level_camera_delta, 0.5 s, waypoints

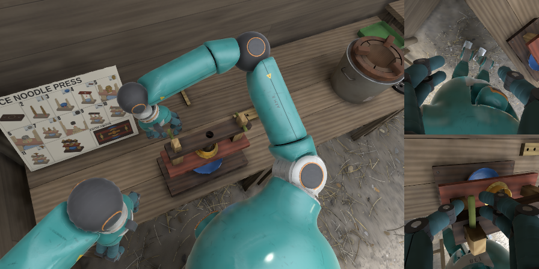R -39 742 376, 31 94 13, 85 -34 41, 20, tips 0 -19 146, 12 17 146, -12 18 147. L -113 617 76, 0 100 -1, 35 1 94, 71, tips 0 45 146, 12 -43 147, -12 -43 147. Base. Camera 1020, 8 89 45, 100 -9 0

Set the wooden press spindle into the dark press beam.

R474506529500500500501t500500500i500500500m500500500 L500500500500500500501t500500500i500500500m500500500 B500500500
